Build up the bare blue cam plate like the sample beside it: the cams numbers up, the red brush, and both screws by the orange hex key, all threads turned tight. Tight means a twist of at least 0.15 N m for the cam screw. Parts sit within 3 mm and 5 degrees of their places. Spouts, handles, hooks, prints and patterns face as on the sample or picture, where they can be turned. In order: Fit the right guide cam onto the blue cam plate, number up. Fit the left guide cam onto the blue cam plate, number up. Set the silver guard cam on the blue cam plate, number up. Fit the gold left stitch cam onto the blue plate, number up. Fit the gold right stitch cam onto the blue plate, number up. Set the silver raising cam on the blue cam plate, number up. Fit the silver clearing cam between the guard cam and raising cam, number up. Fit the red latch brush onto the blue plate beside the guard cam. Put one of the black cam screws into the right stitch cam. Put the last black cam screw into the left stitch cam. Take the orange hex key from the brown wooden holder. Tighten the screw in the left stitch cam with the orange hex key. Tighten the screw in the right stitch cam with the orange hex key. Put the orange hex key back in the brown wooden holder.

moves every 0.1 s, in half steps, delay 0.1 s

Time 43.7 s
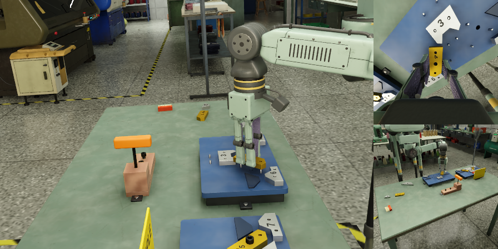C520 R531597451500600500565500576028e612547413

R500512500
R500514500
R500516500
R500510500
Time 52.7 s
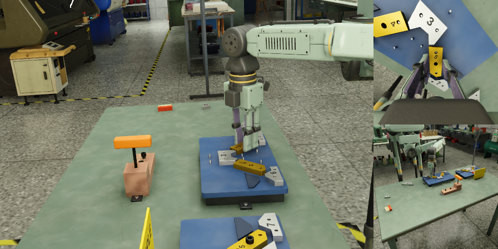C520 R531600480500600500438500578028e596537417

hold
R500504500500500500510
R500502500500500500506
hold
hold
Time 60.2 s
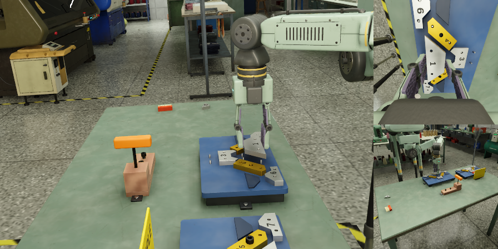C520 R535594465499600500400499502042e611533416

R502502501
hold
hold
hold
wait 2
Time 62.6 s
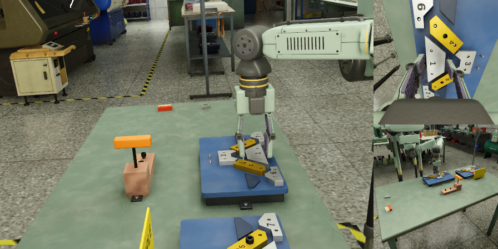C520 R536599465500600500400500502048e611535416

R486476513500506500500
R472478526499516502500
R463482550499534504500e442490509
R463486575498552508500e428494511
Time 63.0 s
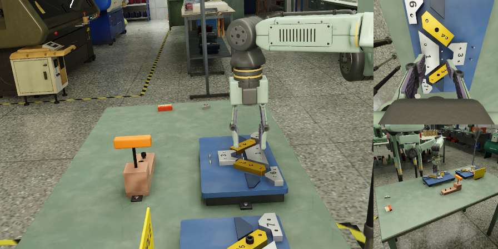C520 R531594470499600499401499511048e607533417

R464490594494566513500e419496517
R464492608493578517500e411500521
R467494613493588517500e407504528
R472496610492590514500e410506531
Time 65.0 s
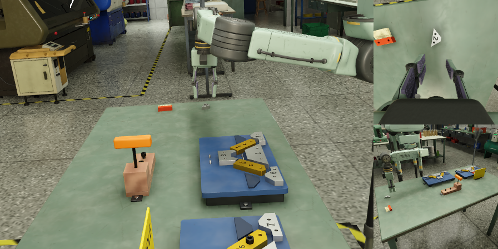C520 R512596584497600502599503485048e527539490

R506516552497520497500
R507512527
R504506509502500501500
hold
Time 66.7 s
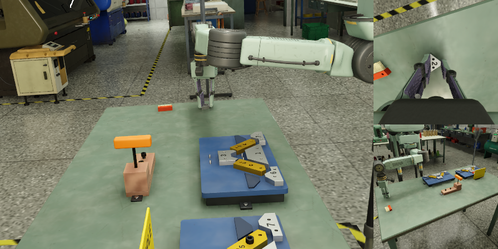C520 R513608594500600500596500472024e524547504

R500498500499500502490
R501488496499498502490
R501476490502496501500
R503466474503482503500
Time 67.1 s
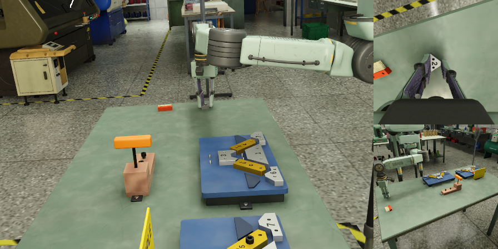C520 R513607593499600500596500473023e524546504

R505460452507464506500e509468438
R506456425515446513500
R508458405522432518500
R510464391528420520500
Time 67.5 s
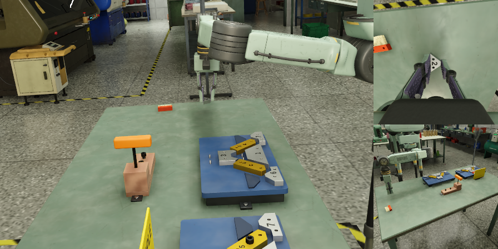C520 R514599584493600505600507498023e527540490

R511472385529414516500e560472359
R511478385524410504500e565474379
R510482389518408495500
R510486391514404487500
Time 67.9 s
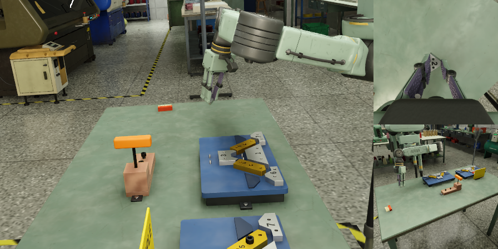C520 R516593562476596515585514551023e538535460

R510488395513406483500e560492427
R512490395513404483500e567486431
R512490395511404482500e570486434
R510492395511406484500e575488440
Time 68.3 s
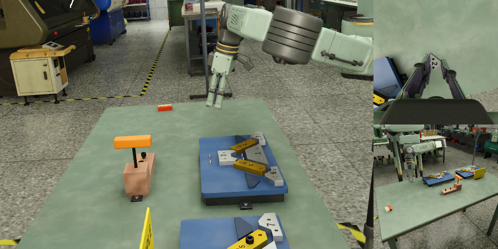C520 R519590536476597508522497598023e553532442

R511496393511404489500e582488442
R512498389509402490500e588488445
R513498387509404490500e590490452
R513502385508406486500e590494459
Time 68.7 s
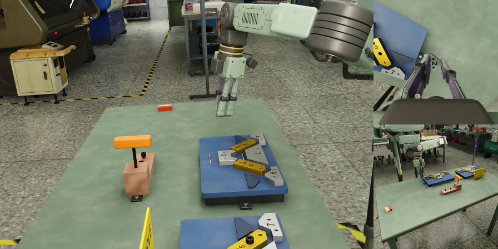C520 R522589512482598502451489587023e571530429

R513504379507406483500e591494465
R512508381505416483500e583498471
R515512380504422485500e579500478
R513520394503438488500e567506481
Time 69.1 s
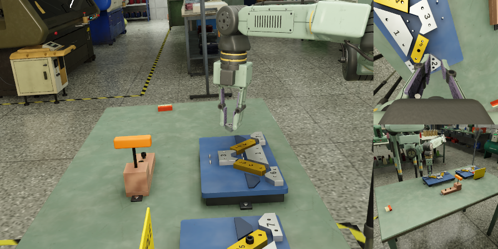C520 R524590486493600499407494536023e590530421

R509524413502458492500e551510487
R506518441499478496500
R504510470
R501506488
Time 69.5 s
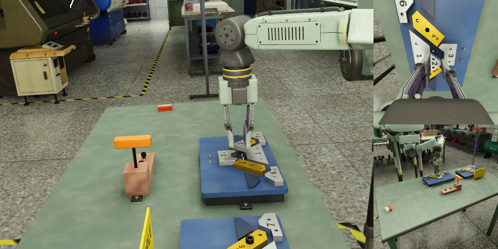C520 R527594467500600501400500502023e603532418

hold
R498502499
hold
hold
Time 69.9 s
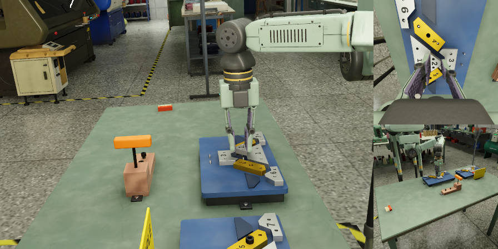C520 R527595466500600500400500502023e603532417

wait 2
R499506502
R499512502502498501500
R500512500
R500512500
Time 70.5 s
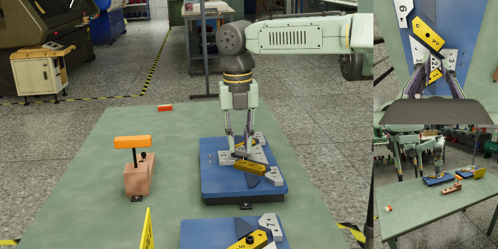C520 R527597466500600500400500502023e603533417

R500512500
R500512500
R500518500
R500522500
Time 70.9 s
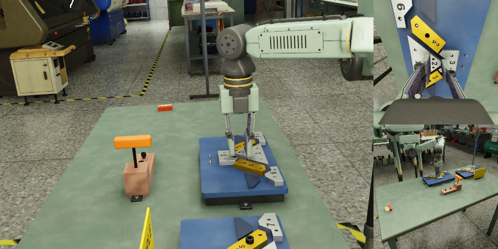C520 R527598466500600500400500501023e603534417

R500522500500500500500
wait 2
R500514500
R500506500500500500510
R500504500500500500505
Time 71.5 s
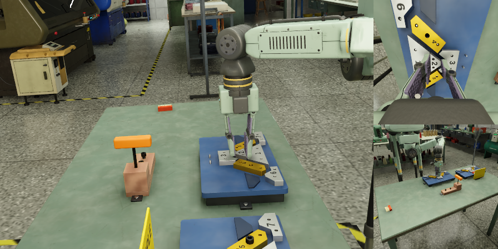C520 R527599466500600500400500501023e602534417

R500502500
hold
hold
hold
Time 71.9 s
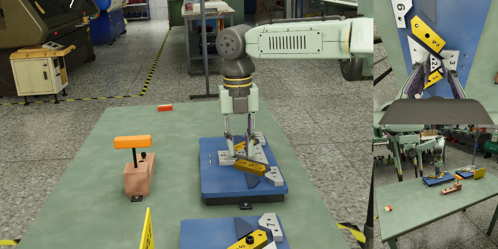C520 R527598466500600500400500501028e603534417

hold
R499494502
R499488502
R500490500
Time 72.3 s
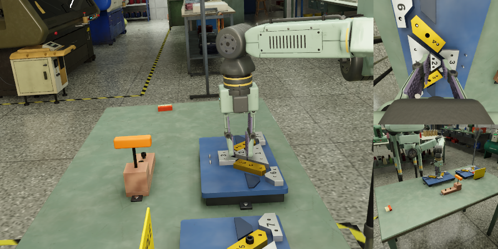C520 R527598466500600500400500501029e603534417

R499496498500500500471
R499502498
R500504500
R500506500
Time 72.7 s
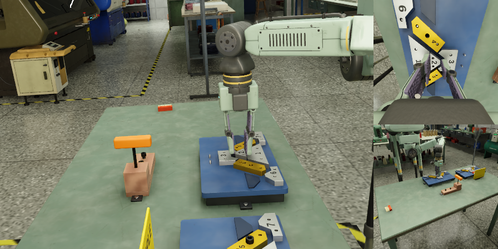C520 R527597466500600500400500501021e603534417

R500506500
R500514500
R499522502e498502499
R499530502
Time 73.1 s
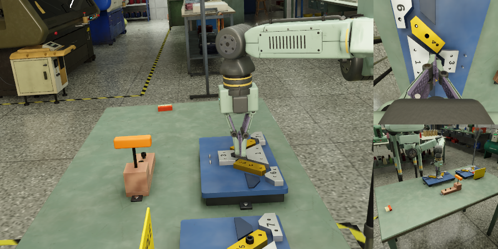C520 R527599466500600500400500501000e603534417

R500530500
R498532499
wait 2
R498518499
R498504501
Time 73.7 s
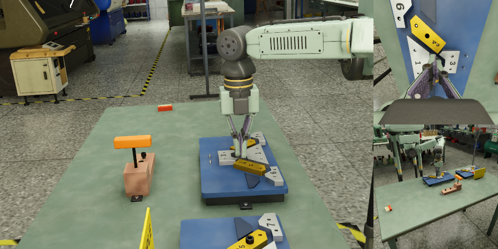C520 R527599466500600500400500501000e603534417

R496492505
R494482513499504502540
R487474532499516504540
R479474554498530506540
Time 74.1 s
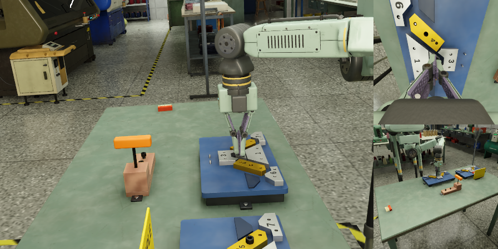C520 R526597467500600500400500502000e602533417

R467478580495546511540e437486518
R458482598493558517540e425486523
R455488610492566523540e420492528
R452490615491576526540e417500531
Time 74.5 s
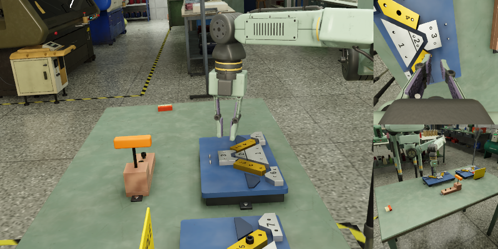C520 R519592483492600498406493534025e589531421

R450494619491584526540e412504540
R453496618490586522532e415504543
R455500616487588515500e411506552
R453500616484590512500e408508562
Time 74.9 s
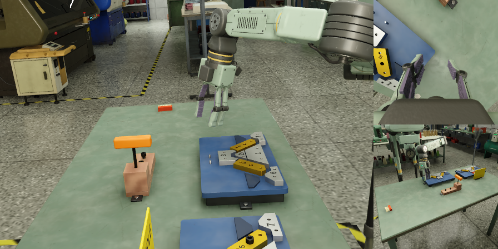C520 R510591505475597500438484577057e570531429

R452502613482590512500e412510569
R453504616480592511500e417510575
R453504616480592511500e421512584
R453506616479590509500e426514587
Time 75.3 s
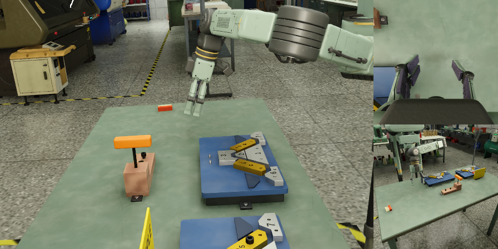C520 R499591534469595508510495599075e551532444

R453508616478588506500e429514599
R453510618477588500500e434514610
R453512616476582489500e437518630
R453514616474578480500e443522652
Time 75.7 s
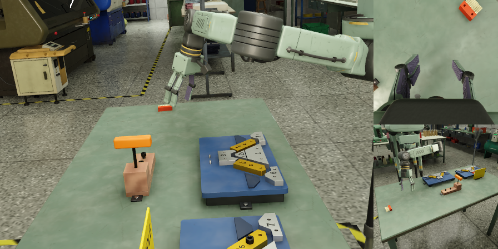C520 R490593559473595512569511571075e535535466

R457516611475568477500
R461516603480558476500
R466518592486546482500
R470522577492532490500
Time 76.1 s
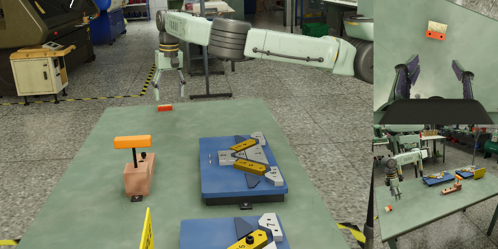C520 R480595584495600504597504524075e525541502

R477518554497518497500
R484512529
R491506510
R495502503500498500500e502496509
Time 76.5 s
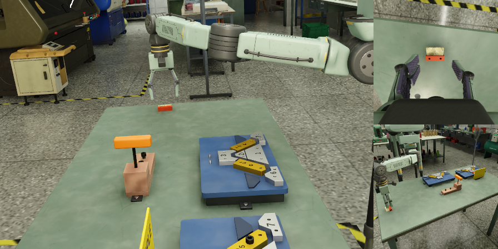C520 R476599597500600500600500508075e527546522

Re501496504
hold
R501502498
hold
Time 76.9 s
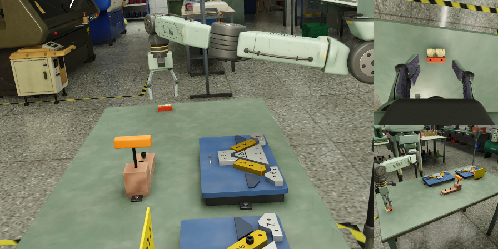C520 R475599597500600500600500509075e527545523

hold
hold
R501514498
R501528498
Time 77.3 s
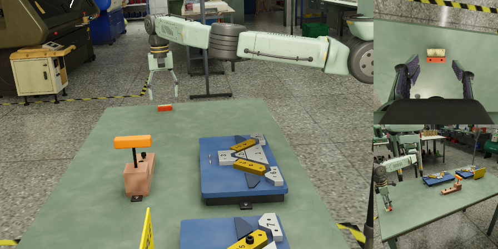C520 R475600597500600500600500509075e527545523

R501538498
R501538498500500500465
R501528498
R500516500e501500498
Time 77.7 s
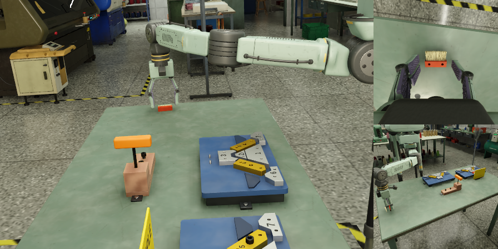C520 R476607597500600500600500509071e526549522

hold
hold
hold
hold
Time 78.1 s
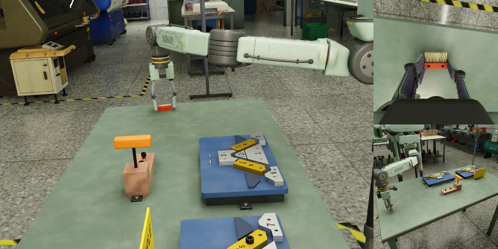C520 R476608597500600500600500509051e526549521

R501488496500500500490
R501476488501498502500
R507462467505492505500
R512456443508482510500
